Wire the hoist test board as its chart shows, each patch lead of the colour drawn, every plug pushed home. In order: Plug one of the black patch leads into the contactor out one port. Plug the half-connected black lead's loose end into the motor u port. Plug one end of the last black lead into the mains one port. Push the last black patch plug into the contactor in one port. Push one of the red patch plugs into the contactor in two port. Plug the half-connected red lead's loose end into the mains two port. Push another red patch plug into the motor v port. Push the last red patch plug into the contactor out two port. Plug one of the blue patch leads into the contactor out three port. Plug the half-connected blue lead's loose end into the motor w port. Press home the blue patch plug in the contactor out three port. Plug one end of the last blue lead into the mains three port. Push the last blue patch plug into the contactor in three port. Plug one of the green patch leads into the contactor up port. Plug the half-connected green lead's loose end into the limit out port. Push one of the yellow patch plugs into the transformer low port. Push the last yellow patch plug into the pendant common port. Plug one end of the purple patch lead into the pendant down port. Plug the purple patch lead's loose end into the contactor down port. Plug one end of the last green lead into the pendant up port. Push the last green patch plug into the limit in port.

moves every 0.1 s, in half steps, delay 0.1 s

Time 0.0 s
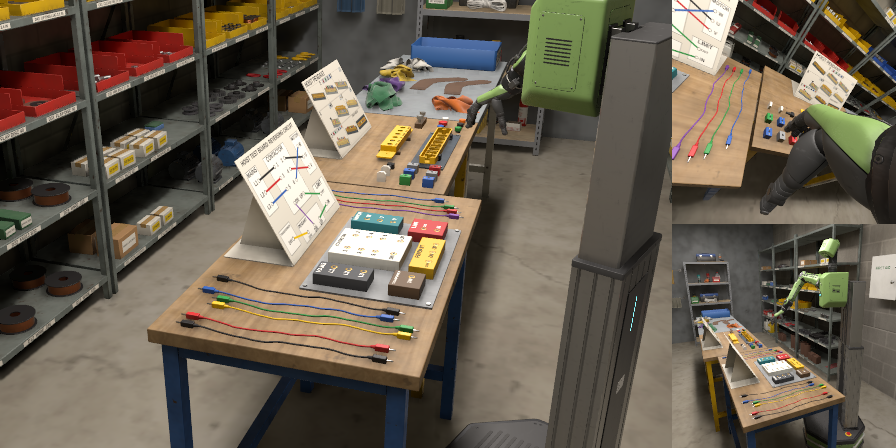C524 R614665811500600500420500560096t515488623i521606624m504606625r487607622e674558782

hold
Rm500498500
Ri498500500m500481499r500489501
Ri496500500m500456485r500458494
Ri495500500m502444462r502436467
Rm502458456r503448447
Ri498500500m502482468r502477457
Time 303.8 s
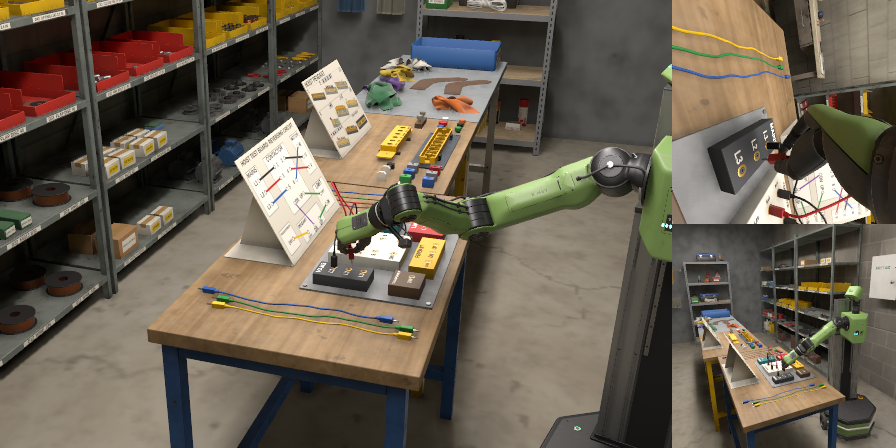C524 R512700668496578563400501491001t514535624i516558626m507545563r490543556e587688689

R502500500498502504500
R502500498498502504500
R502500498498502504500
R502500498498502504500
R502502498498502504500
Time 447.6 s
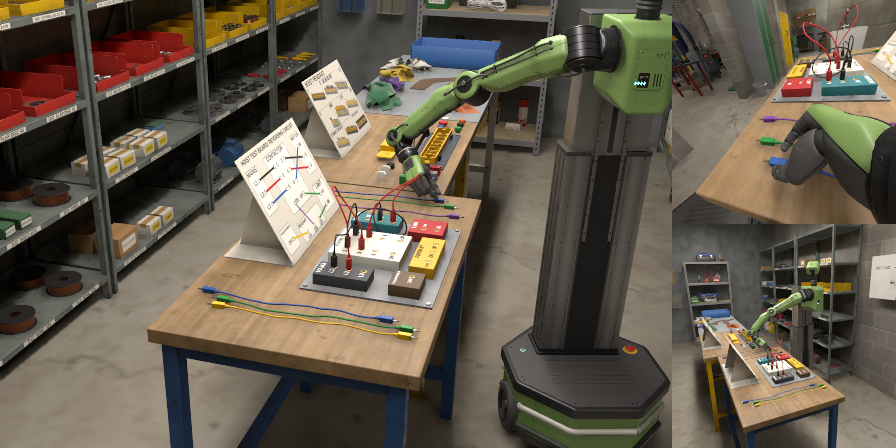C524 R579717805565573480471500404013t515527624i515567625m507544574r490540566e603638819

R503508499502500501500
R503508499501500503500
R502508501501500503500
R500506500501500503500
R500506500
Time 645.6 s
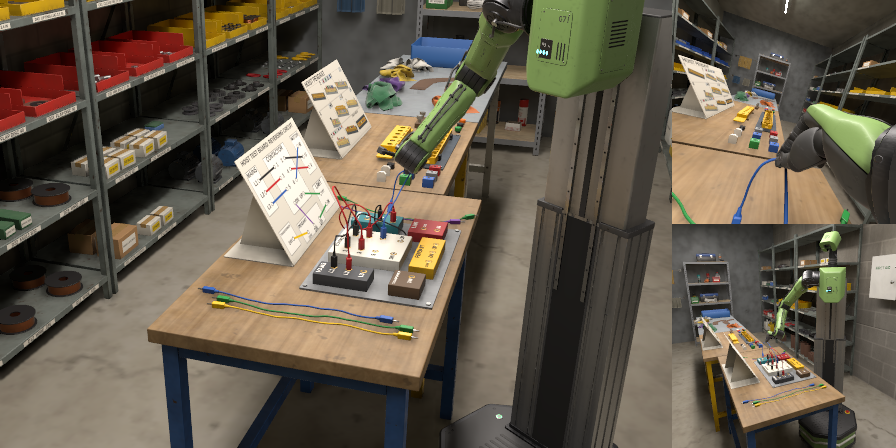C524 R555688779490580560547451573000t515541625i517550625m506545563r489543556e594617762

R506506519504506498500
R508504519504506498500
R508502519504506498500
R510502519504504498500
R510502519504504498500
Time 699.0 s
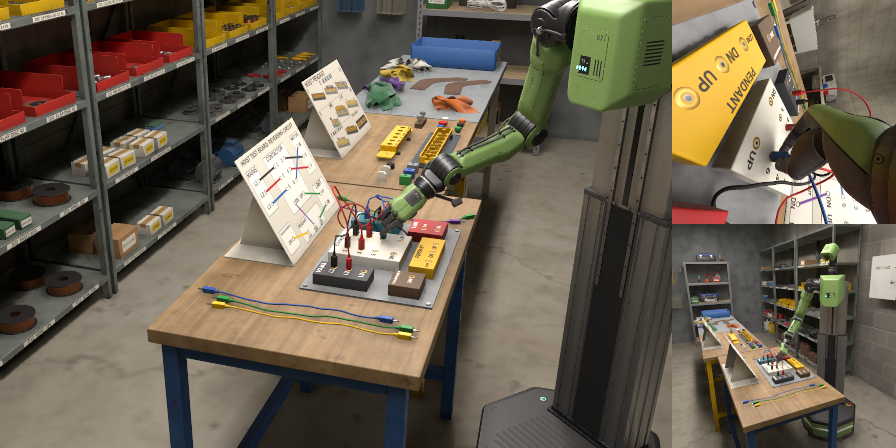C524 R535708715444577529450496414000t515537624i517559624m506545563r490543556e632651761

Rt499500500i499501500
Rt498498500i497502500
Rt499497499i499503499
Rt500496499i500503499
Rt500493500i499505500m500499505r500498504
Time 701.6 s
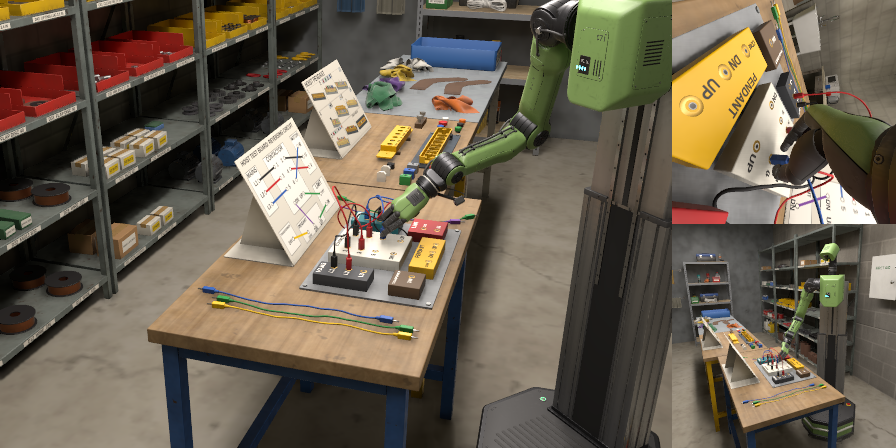C524 R537708714444577531451499413012t515528624i515567626m506543574r490540566e633651760

R504498498502500500500
hold
R502500496
R502500498500500500500
R502500498
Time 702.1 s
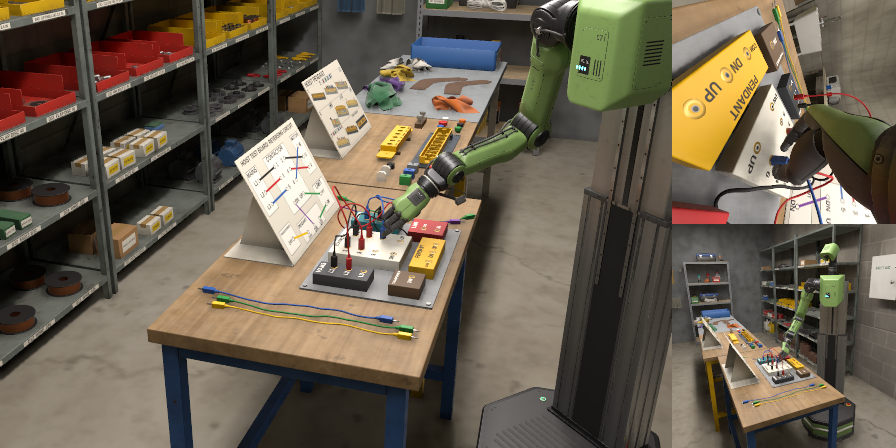C524 R538707714445577531451500413012t515528624i515567626m506543574r490540566e634651760

hold
R502500498
hold
R502500498502500500500
R502500500
hold
R500500500500500500500
hold
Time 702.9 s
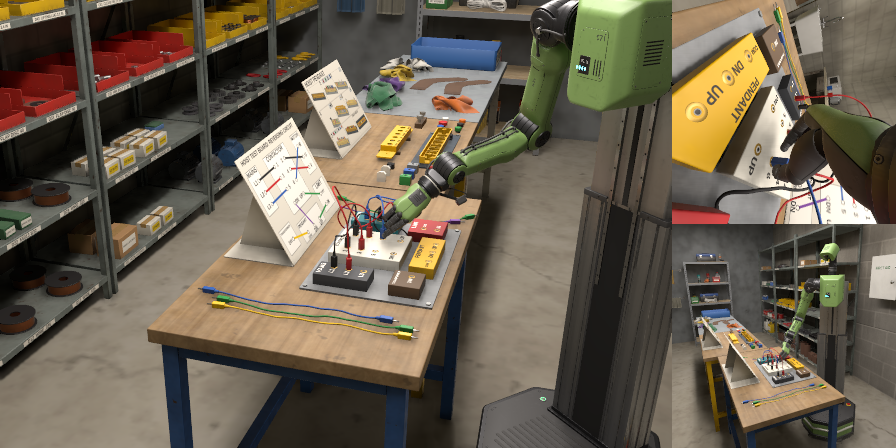C524 R538707713445577531451500413012t515528624i515567626m506543574r490540566e634652760

hold
hold
R500500502
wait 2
R498500500
hold
R498500500
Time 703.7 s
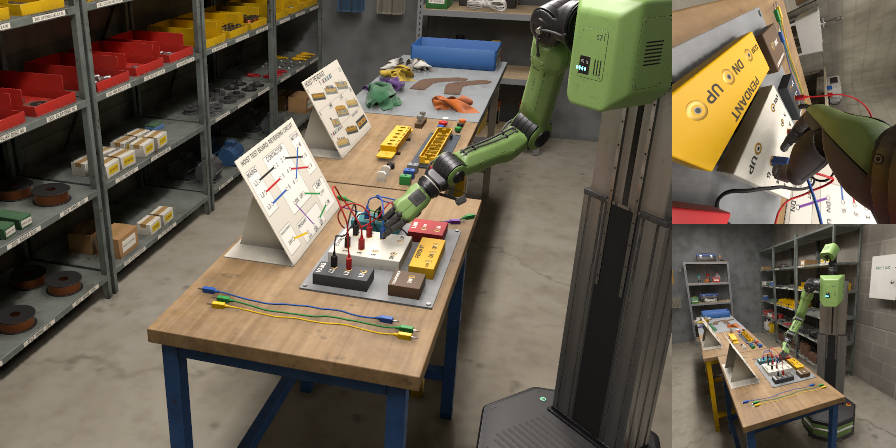C524 R538707714445577531451500413012t515528624i515567626m506543574r490540566e634651760

R498500502
R496500502
hold
R496500500
R496500500500502500500
R496500502
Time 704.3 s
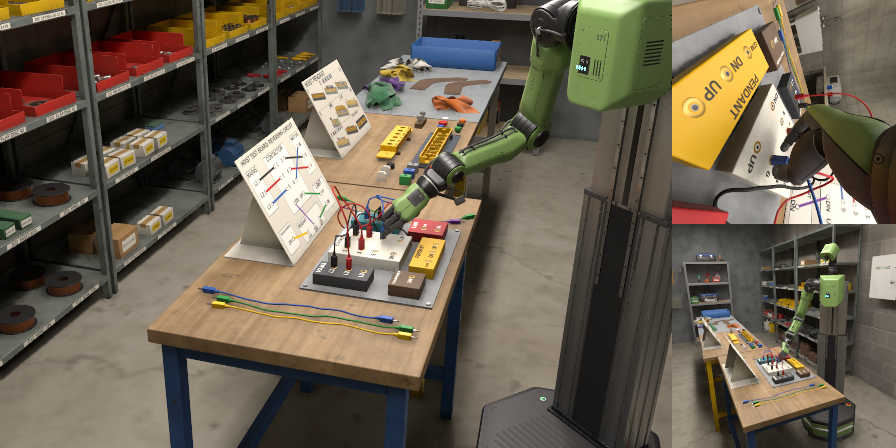C524 R537707714445577532451500413012t515528624i515567626m506543574r490540566e633651760

hold
R498500502
R496500502
hold
R496502500
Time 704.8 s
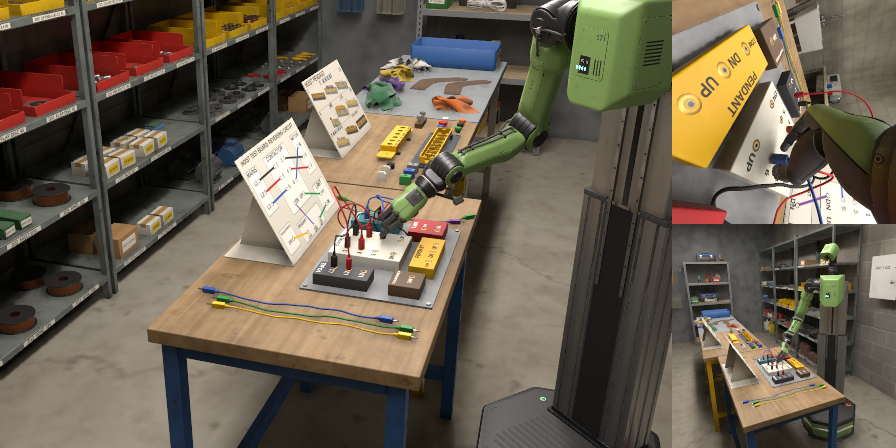C524 R536708715445577532450500413012t515528624i515567626m506543574r490540566e632651760

hold
R498500500
R498500502500502500500
R496500502
hold
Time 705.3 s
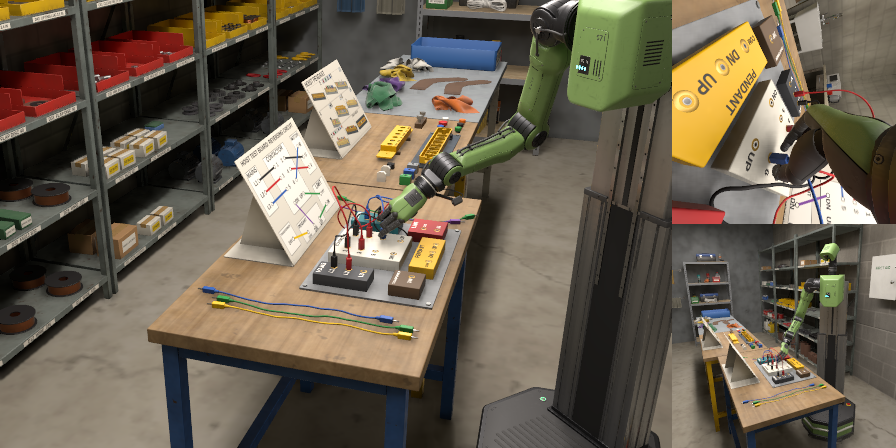C524 R536708715445577532450500414012t515528624i515567626m506543574r490540566e632651760

R498500500
R498500500
hold
hold
R498500502
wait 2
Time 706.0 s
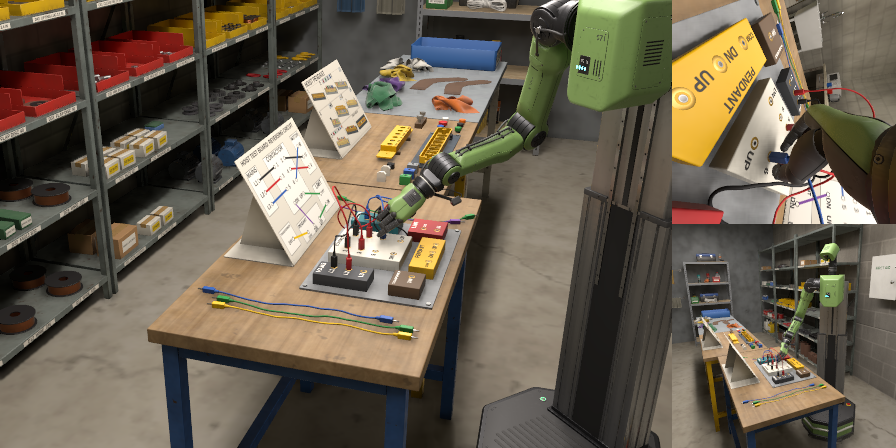C524 R535708715445577532449500414012t515528624i515567626m506543574r490540566e631651760

Rt500504500i500494500
Rt500505500i500493500
Ri500493499
Rt501504500i501493500
Rt500504500i500497500
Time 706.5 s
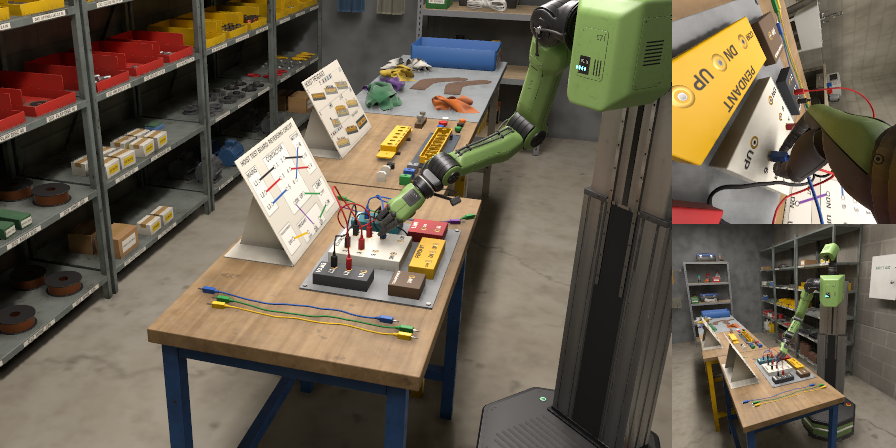C524 R535708715445577532449500414004t515533624i515560626m506543574r490540566e631651760

Rt500504500i500499500
Rt500503499i501493498
Rt501511496i503484495m500500498r500500498
Rt502519493i504476491m500500497r500500497
Rt503522491i505475489m500500497
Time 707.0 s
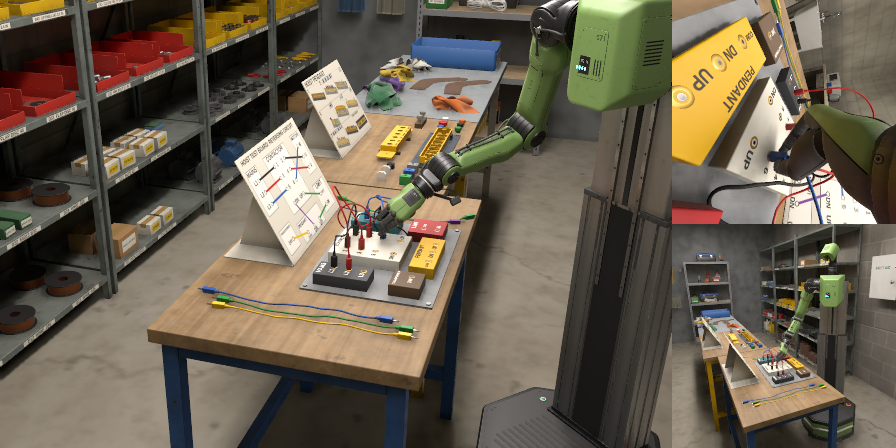C524 R535708715445577532449500414001t515535624i518558626m506543573r490541564e631651760

R502500500m500500497r500500497
R504500500m500500497r500500497
R504498498m500500497
Rm500500497r500500497
hold
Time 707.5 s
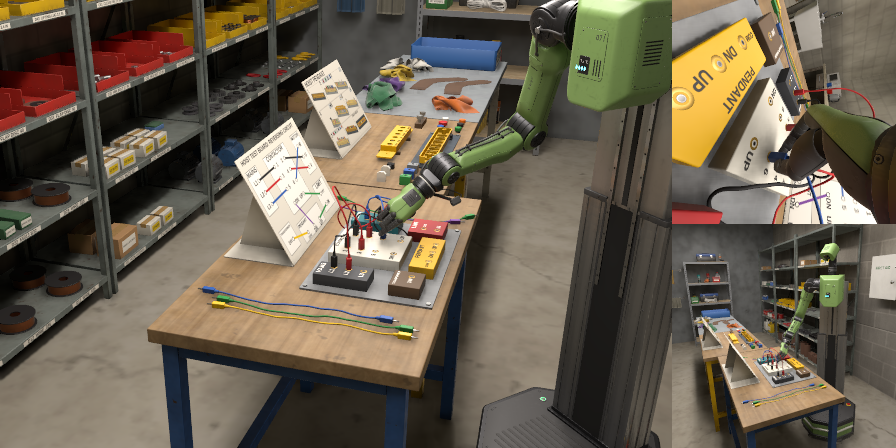C524 R535708715445577532450500414001t515535624i516557626m506544568r490541559e631652760

Rm500500497r500501497
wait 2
R504500500502498500500t504528487i506471485m500501497r500501499
R506502502t505530486i507469484
R506506504502498500500i507469483r500501499
R508508506i507468483
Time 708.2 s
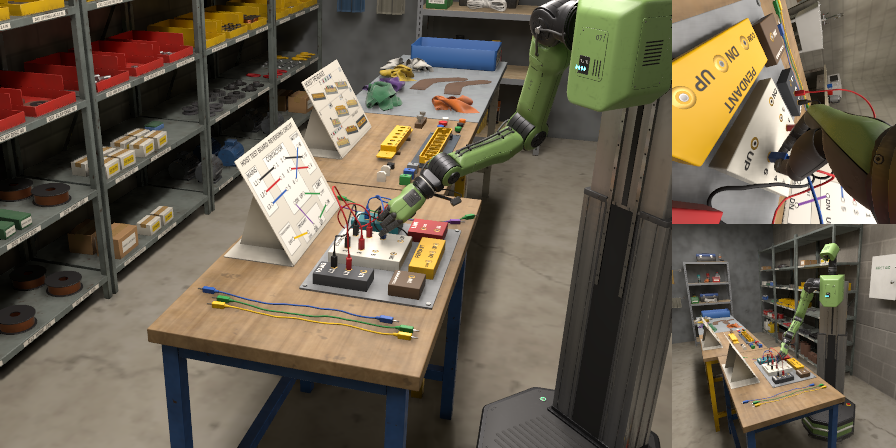C524 R535708715444577532450501413000t515535624i516557626m506545563r490542556e632651760

R510512506502500498500
R510514506
R508514508502502496500
R506514508
hold
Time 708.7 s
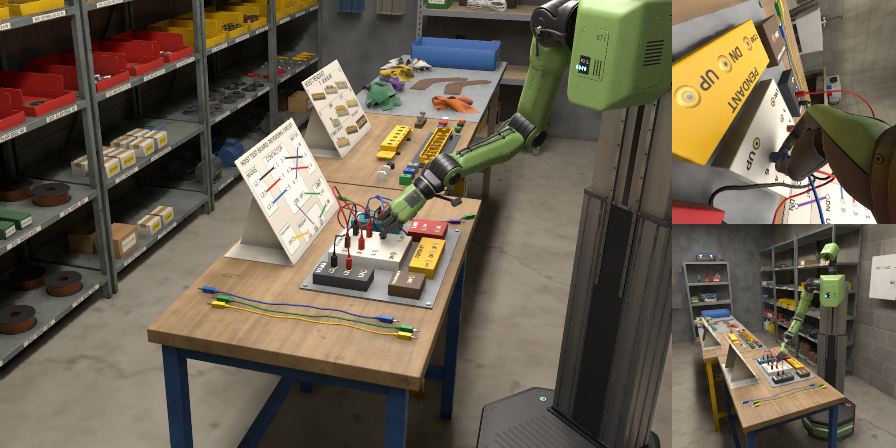C524 R535708715444576532451501413000t513536623i516557626m506545563r490543556e632651760

R508516508
hold
hold
R506516508
hold
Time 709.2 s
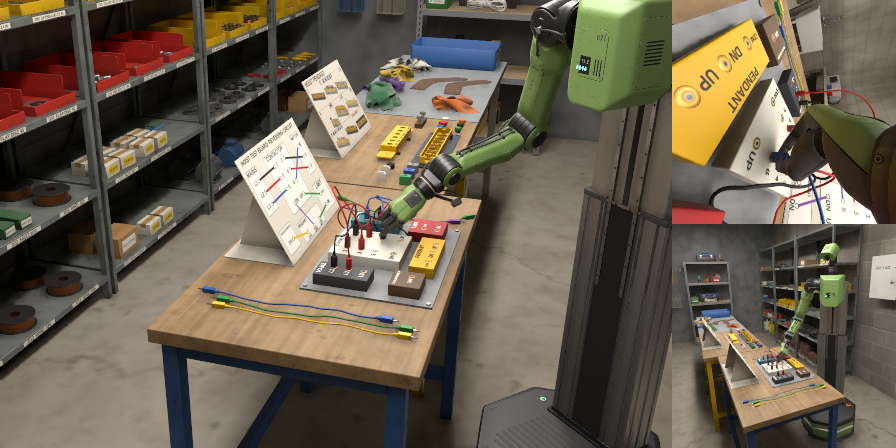C524 R535709715444576532451501413000t513536623i516557626m506545563r490543556e632652760

R506516508
R506514506t508529487
R504506504500500498500
R500498502500500500500t506522491i505475489
R500498502t502508497i502491497
Rt499500500i500501500
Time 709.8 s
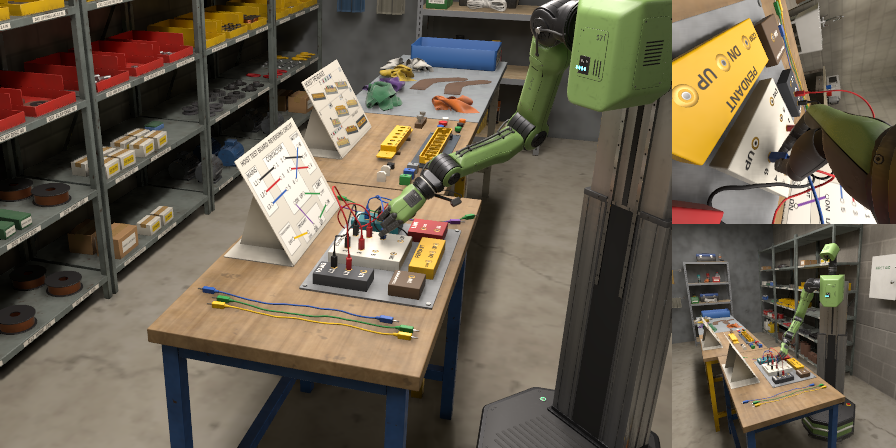C524 R535708715444576532451500413001t515535624i516557626m506545563r490543556e632652760

Rt499498500i500502500
Rt498497500i499503500
Rt499496499i499503499
Rt500494500i499508499m500498503r500498504
Rt501495500i499506499m500499507r500499505
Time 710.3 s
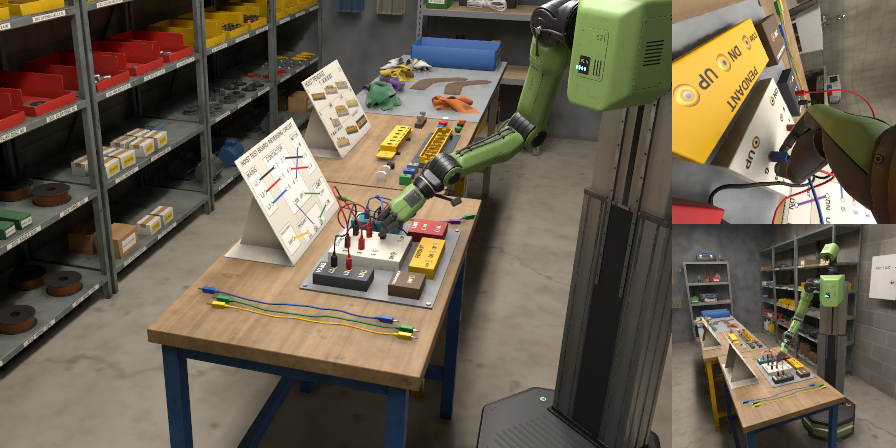C524 R535708715444576532451501413008t513530623i515563626m507544564r490542557e632651760

Rt502497501i500504500m500499505r500500506
Rm500500503r500499506
Ri500499500m500500502
R504494498r500499503
R508488496m500500502
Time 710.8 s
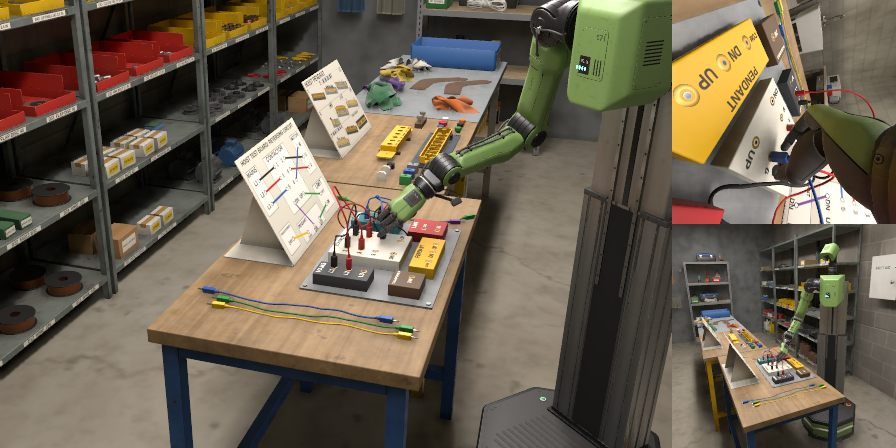C524 R535708715444576532451501413013t515527624i515567625m507543570r490540565e632651760

R512484494i500499500m500500502r500500501
R516480489498500498500m500500502
R519476487m500500502
R521472487m500500502
R521470487498498498500m499500502
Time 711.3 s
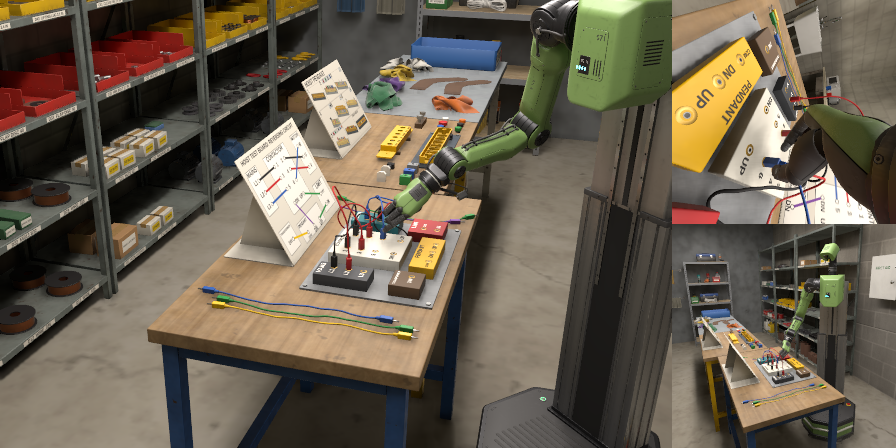C524 R539702712445577531451500413013t515527624i515567625m507543572r490540566e635651761

R523468485
R525466485498498498500m500501501
R527466485m500501501
R527466485498498498500
R525466485496498498500
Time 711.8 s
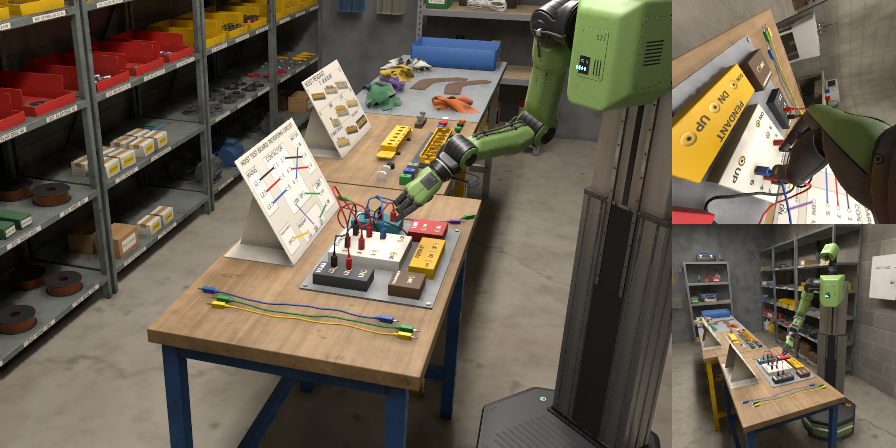C524 R546693708445579529453499412013t515527624i515567625m506543574r490540566e639650762

R525466485
R527466485496500498500
R529468487496500498500
R534472493494500498500
R540482504490502496500
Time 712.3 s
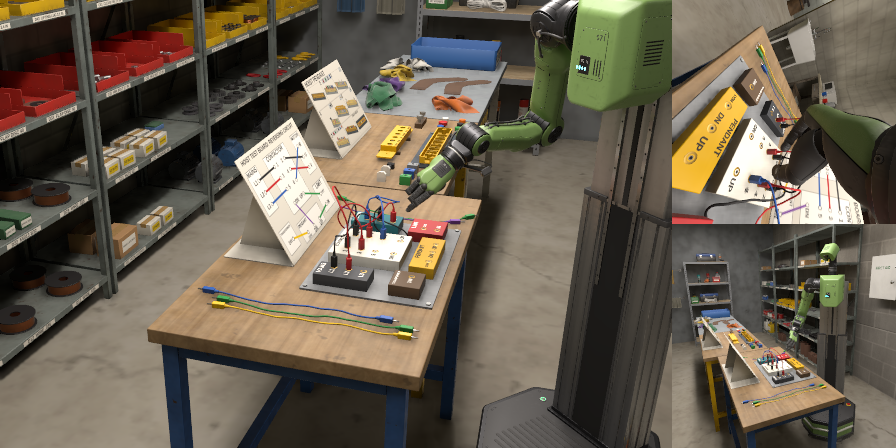C524 R554685705446580525453496412013t515527624i515567625m506544574r490540566e644649763

R547490514486504495500
R555500522482506491500
R559504526480506489500
R561508526477506487500
R561506522477504485500
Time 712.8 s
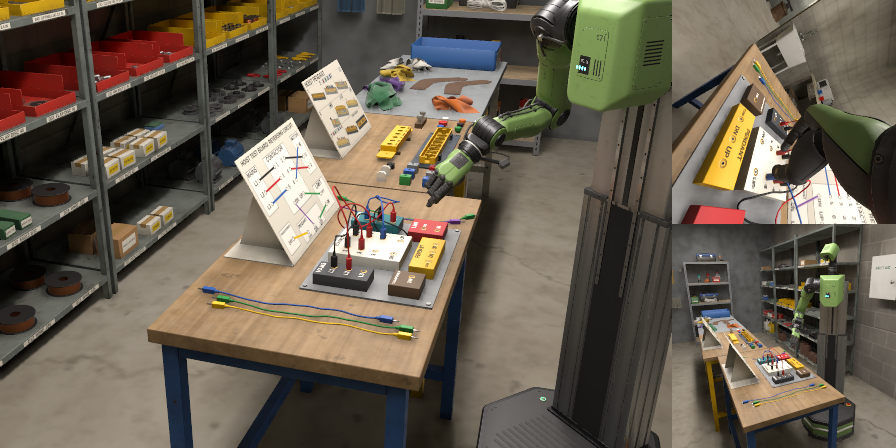C524 R568685710455588514448486416013t515527624i515567625m506544574r490540566e650638778

R557506518479504485500
R547504514483502485500
R536502511488502488500
R524502507492500492500
R514502503496500496500
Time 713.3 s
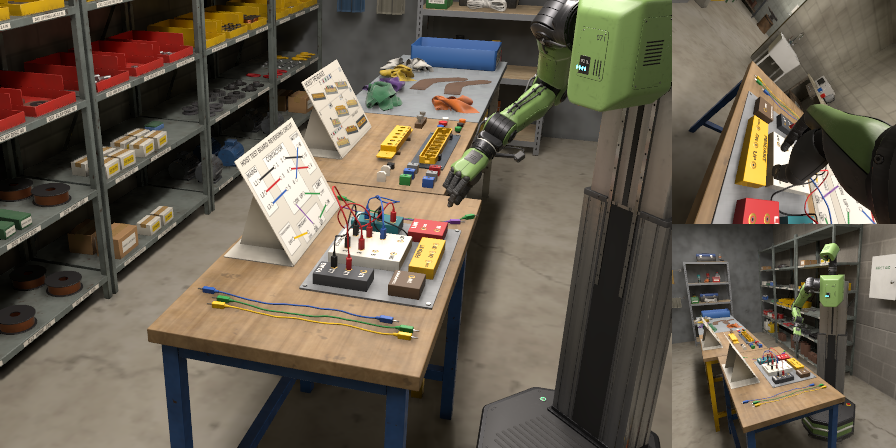C524 R580686713465594502445481419013t515527624i515567625m506544574r490540566e652627788

hold
hold
hold
B502500503
B507500514
B514500529
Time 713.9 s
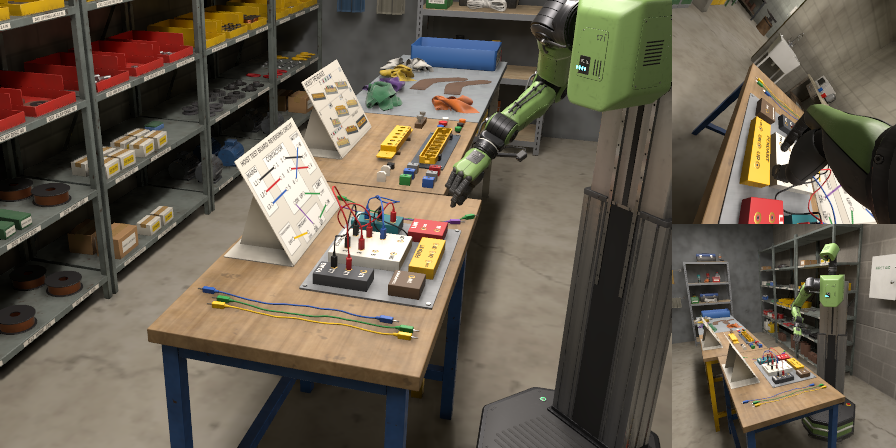C524 R580686712466594501445481419013t515527624i515567625m506544574r490540566e651626788

R496500498 B521501546
B527502560
R496500496 B533502571
B536503576
B538503580
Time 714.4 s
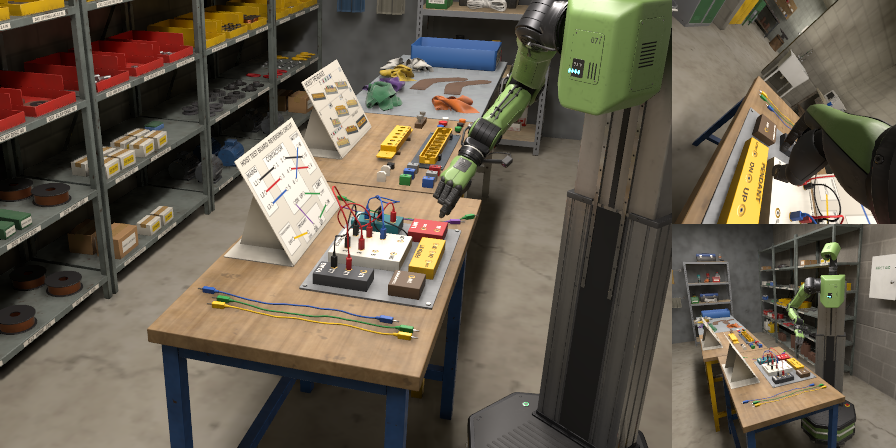C524 R568686688466594495460481410013t515527624i515567625m506544574r490540566e621626774

B537503580
B536503576
B533503569
B528503559
B522502545
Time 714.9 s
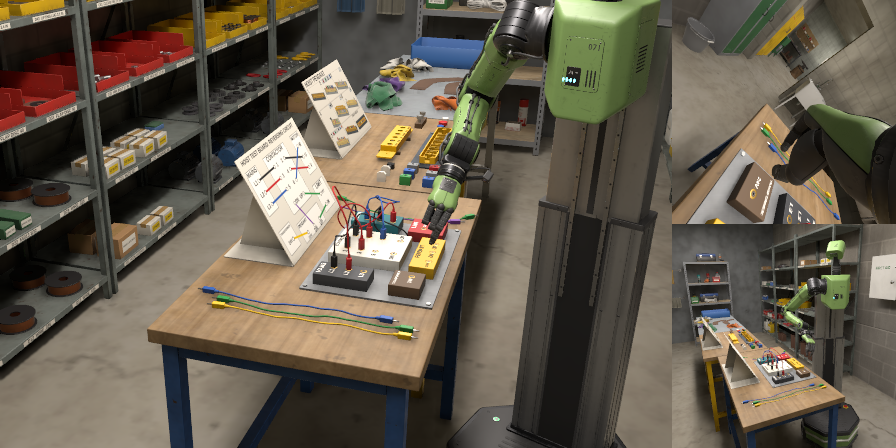C524 R559686650469594486485481403013t515527624i515567625m506544574r490540566e588626748

B515502529
B507501513
B502501508
R502500505 B500501515
B500501531
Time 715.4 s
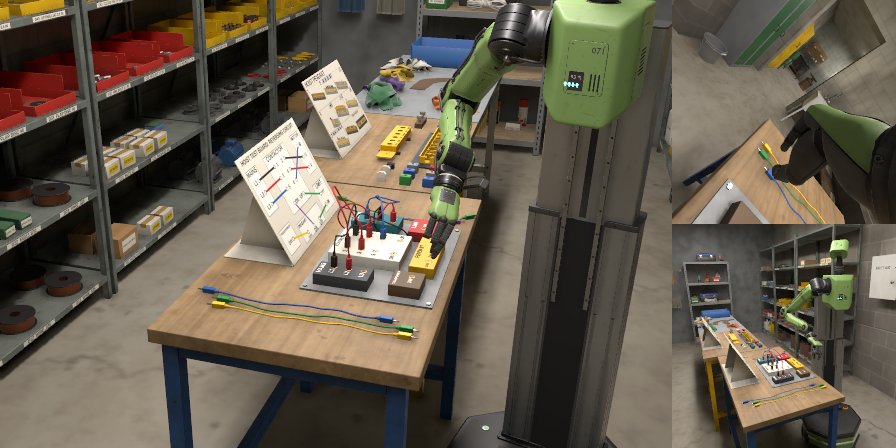C524 R558686639470594484493481402013t515527624i515567625m506544574r490540566e581626740

R499500497 B499501547
B500501559
B500501568
B500501573
B500501575
